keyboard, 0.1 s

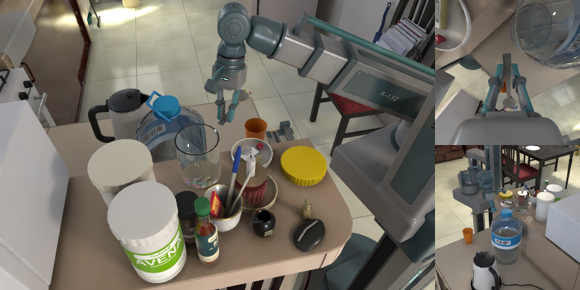R -1 541 626, -9 99 -14, -91 -3 41, 13. Base. Camera 842, -3 72 69, 100 4 0

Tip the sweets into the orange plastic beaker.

> d5 f17 w5 x13
